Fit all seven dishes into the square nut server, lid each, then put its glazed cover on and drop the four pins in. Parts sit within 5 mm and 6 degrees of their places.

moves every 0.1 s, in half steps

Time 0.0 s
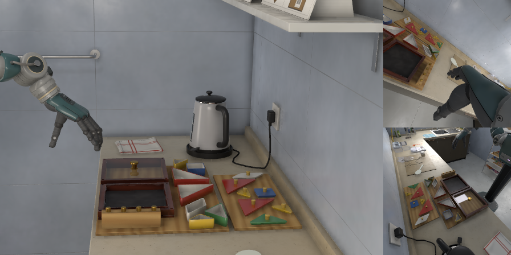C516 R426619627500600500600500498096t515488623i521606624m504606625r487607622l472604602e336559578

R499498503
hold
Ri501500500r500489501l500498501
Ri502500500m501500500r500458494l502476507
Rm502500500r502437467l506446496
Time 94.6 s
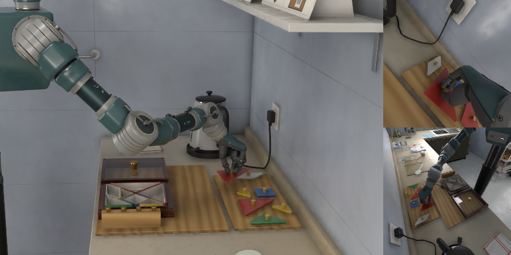C516 R534668718501600500591499541005t515536624i524555625m506556625r490542556l478542551e462616640

R412484450499472498500e475500400
R398484443498466496500e468494388
R389486436497464497500
R389488436497462497500
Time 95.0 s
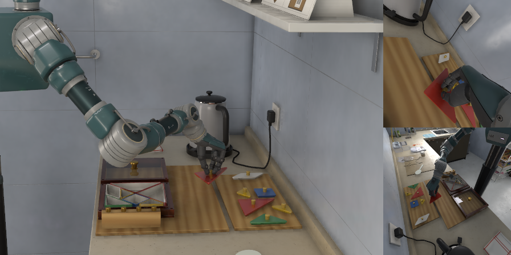C516 R515665707504600499580497560005t515536624i524556626m506556625r490543556l478542551e456616618

R389488436498462496500
R387492437498462496500
R386496435498464496500
R391500437499464498500
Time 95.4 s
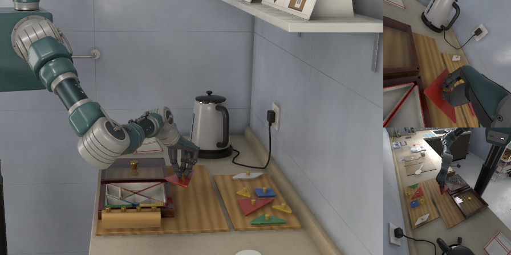C516 R493663693508600499562495578005t515536624i524556626m506556625r490543556l478542551e447608597

R409504447501470497500
R429506460501476497500
R451510475500484500500
R470510485500490500500
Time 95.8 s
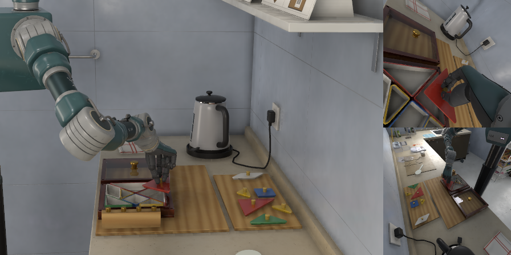C516 R478664684510599501547494588005t515536624i524556626m506556625r490543556l478542551e441599585

R486512493
R495510498
R498506501
hold
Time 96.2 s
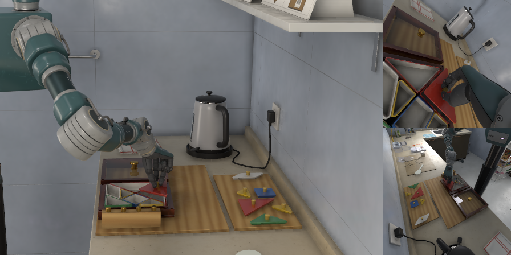C516 R476666684510599502545494589005t515536624i524556626m506556625r490543556l478542551e440599584

hold
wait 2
R498500501501496502500
R498502501502494504500
R498508501
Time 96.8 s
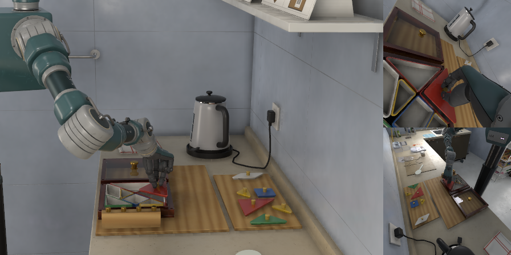C516 R476666683509600502544494590005t515536624i524556626m506556625r490543556l478542551e440598584

R496512500
R489510500
R485504500498500501500
R490506502498500512500
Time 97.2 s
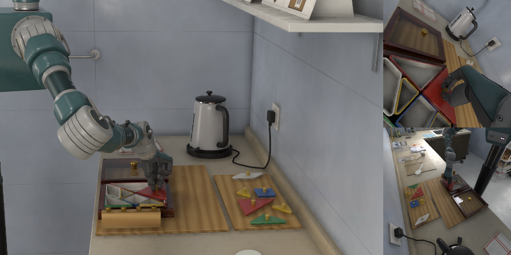C516 R475669683508600502543495590005t515536624i524556626m506556625r490543556l478542551e440599584

R501508502498500520500t503510497i498492497
R509508501499500518500e525486509
R507502501
R503502501
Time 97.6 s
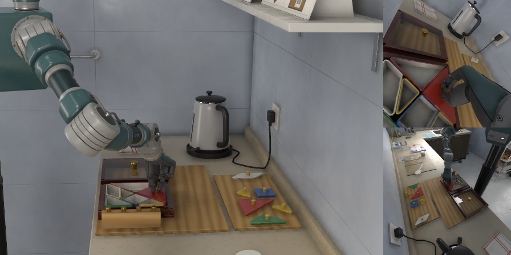C516 R476670683497600501543500590005t516536624i524556626m506556625r490543556l478542551e444597586

R496502502
R496502502
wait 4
Rt501506498i499497499m500498499
Rt500501500i500499500m500499500
Rt500499500i500501500m500501500
Rt500499500i500502500m500502500
Rt500498500i500503500m500503500
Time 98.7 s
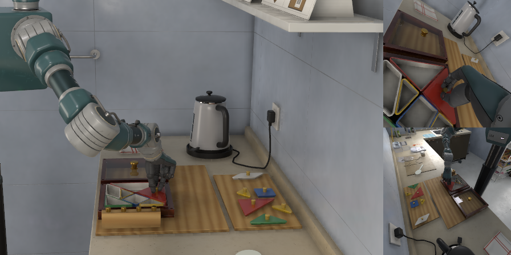C516 R476670683497600502543500590009t516534624i524557625m506557625r490543556l478542551e444598586

Rt500497500i500504500m500503500
Rt500493500i500510500m500508500r500500503l501498502
Rt500492500i500510500r500499504l501497503
Rt499492500i499509500r500497505l500498505
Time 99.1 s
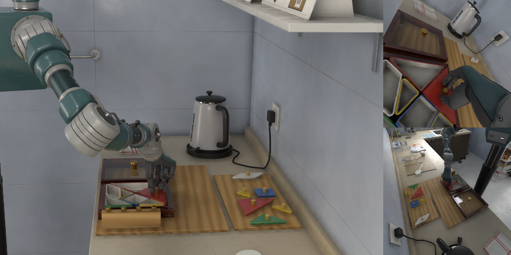C516 R476670683497600502543500590021t516528624i524565625m506564625r490542559l479540553e444598586

Rt499494500m500503501r500498505
R498492501t499495500i500505500m500504501r499500504l500500503
R498474501t500499501i500501500m500503501r500500504l501500504
R513462505499504498500t500504500i500499500m500499500l501500503
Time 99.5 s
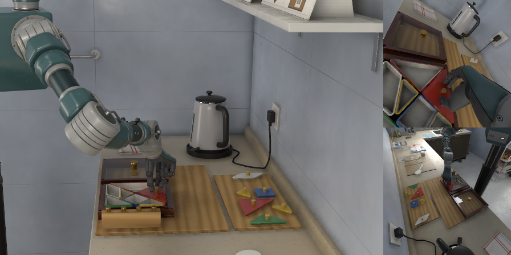C516 R476667683497600501544500590031t515523624i523570625m506568626r490540565l479539559e444597586

R540464512499510498500t501510499i500496500m500495499r500500499l500501500
R571478520500520500500t500503500i500499500m500499500r500500501l500500501
R598492526500528500500t500501500r500500501
R612502529499534498500t499498500i500499500m500502500l500500501
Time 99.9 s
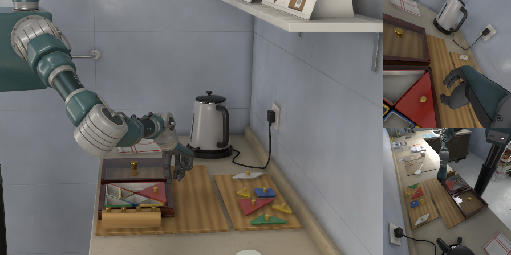C516 R492664687498600502557500582024t515528624i523568625m506566625r490540566l479539560e448599590

R619506530498536496500
R619506530498536496500t500499500m500501500
R619508530499536498500
R621508530499536498500
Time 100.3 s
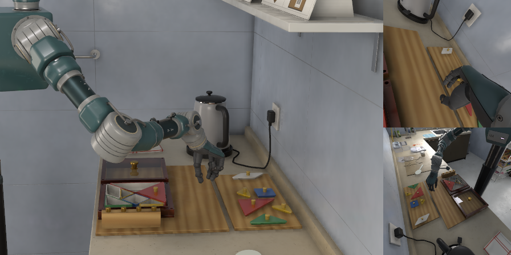C516 R517666693498600502576500565025t515527624i523567625m506567625r490540566l478539560e455607605

R621510530498536496500e546518589
R622510531498536496500
R619512530498536496500
R615512530497534497500
